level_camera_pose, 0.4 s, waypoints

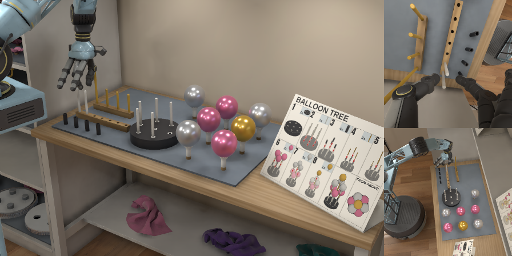R -440 738 1985, -4 99 -9, -38 -10 -92, 35, tips 0 -31 176, 30 124 157, 0 28 178, -30 125 157. Camera 910, 0 43 90, 100 0 0
R390685746496599491462490408035t500500500i500500500m500500500r500500500

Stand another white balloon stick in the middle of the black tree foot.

R390691746496599491462490408027t500505500m500495500
